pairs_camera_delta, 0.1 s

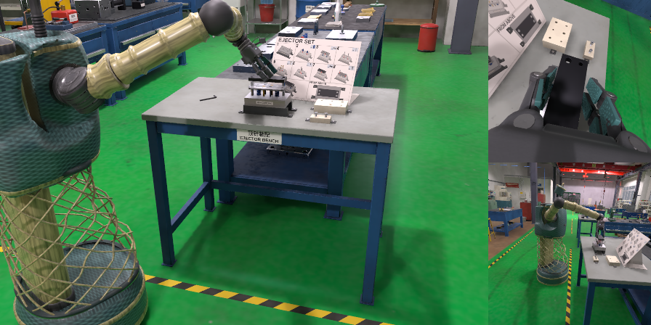R 108 -385 2070, 66 74 12, -31 41 -86, 56. Base. Camera 706, -3 -90 -42

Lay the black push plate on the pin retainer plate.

position x=-1 y=+2 z=+1 grip=-10 | base forward=+0 left=+0 turn_left=+0.0
